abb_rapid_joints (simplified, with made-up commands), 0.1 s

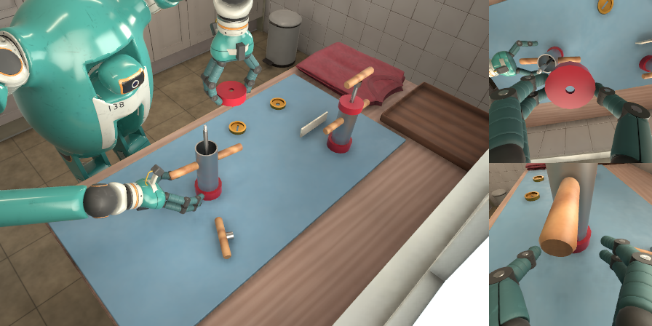R joints 50 71 -58 113 121 -26 34, 446 -104 924, 25 84 -48, 96 -28 0, 87, tips 0 -53 146, 12 51 146, -12 51 146. L joints 121 35 -75 66 -69 103 122, 498 20 1178, 1 -1 -100, 46 89 0, 59, tips 0 39 145, 12 -38 146, -12 -37 146. Torso joints 477. Base. Camera 893 -536 1683, -36 57 -73, 82 57 4
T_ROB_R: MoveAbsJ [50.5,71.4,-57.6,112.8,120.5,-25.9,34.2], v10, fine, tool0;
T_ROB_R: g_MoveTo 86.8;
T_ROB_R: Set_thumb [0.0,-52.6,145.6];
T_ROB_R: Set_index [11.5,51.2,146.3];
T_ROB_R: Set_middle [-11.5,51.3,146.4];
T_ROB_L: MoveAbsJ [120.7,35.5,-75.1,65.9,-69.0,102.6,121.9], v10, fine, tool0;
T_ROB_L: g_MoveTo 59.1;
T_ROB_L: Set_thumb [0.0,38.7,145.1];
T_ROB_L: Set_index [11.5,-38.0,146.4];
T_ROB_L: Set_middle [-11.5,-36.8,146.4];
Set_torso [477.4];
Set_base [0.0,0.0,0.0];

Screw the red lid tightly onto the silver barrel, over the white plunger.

T_ROB_R: MoveAbsJ [50.6,71.5,-57.8,112.8,120.3,-25.8,34.5], v10, fine, tool0;
T_ROB_R: g_MoveTo 87.1;
T_ROB_R: Set_thumb [0.0,-52.8,145.6];
T_ROB_R: Set_index [11.5,51.5,146.2];
T_ROB_R: Set_middle [-11.5,51.6,146.4];
T_ROB_L: MoveAbsJ [122.2,31.3,-76.3,66.7,-67.2,99.8,142.6], v300, fine, tool0;
T_ROB_L: g_MoveTo 44.5;
T_ROB_L: Set_thumb [0.0,2.3,133.3];
T_ROB_L: Set_index [11.5,-10.8,140.4];
T_ROB_L: Set_middle [-11.5,-7.7,139.3];
Set_base [-0.1,0.0,0.0];
